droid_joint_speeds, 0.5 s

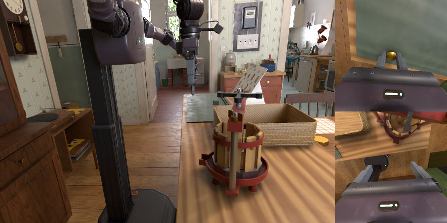R joints -17 123 16 122 -69 24 135, 392 -347 338, 0 0 -100, 0 -100 0, 110. L joints 69 69 -121 46 -45 26 -86, 358 672 45, 0 -1 -100, 25 -97 1, 29. Torso joints 918. Base. Camera 421 -1045 447, -16 94 -31, 99 14 -6

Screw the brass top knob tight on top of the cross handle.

[-0.01, 0.00, 0.00, 0.00, 0.00, 0.00, 0.00, 0.00, 0.34, 0.17, 0.29, 0.75, -0.46, -0.58, 0.67, 1.00, 0.000, 0.000, 0.000, 0.000]
